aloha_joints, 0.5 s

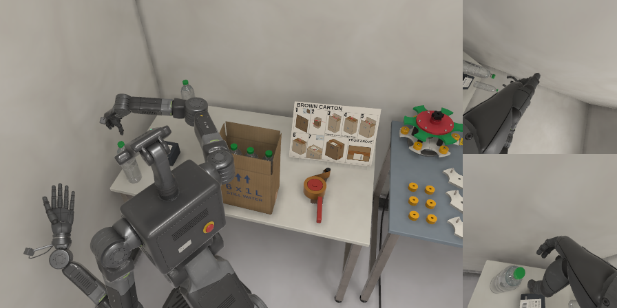R joints 90 27 -80 74 61 -67 41, 643 -116 1096, 5 1 -100, 99 16 5, 56, tips 15 11 124, 23 83 125, 7 83 125, -10 41 66, -21 39 60. L joints -11 12 25 130 123 -44 76, 348 253 1219, 12 -48 87, -92 27 27, 28, tips 56 -104 74, 27 -141 101, 4 -154 102, -18 -145 97, -40 -123 85. Torso joints 360. Base. Camera -700 285 2228, 54 -42 -73, -68 -73 -7
[-0.199, 0.212, 0.429, 2.267, 2.146, -0.763, 1.328, 0.30, 0.056, -0.104, 0.074, 0.027, -0.141, 0.101, 0.004, -0.154, 0.102, -0.018, -0.145, 0.097, -0.040, -0.123, 0.085, 1.562, 0.473, -1.402, 1.296, 1.073, -1.171, 0.712, 0.59, 0.015, 0.011, 0.124, 0.023, 0.083, 0.125, 0.007, 0.083, 0.125, -0.010, 0.041, 0.066, -0.021, 0.039, 0.060, 0.360, 0.000, 0.000, 0.000]

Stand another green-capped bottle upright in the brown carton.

[-0.200, 0.211, 0.428, 2.266, 2.146, -0.764, 1.327, 0.30, 0.055, -0.104, 0.074, 0.027, -0.143, 0.097, 0.004, -0.154, 0.102, -0.018, -0.145, 0.097, -0.040, -0.123, 0.085, 1.474, 0.477, -1.431, 1.307, 1.004, -1.093, 0.750, 0.59, 0.015, 0.011, 0.124, 0.023, 0.083, 0.125, 0.007, 0.083, 0.125, -0.010, 0.040, 0.066, -0.021, 0.039, 0.059, 0.361, 0.000, 0.000, 0.000]
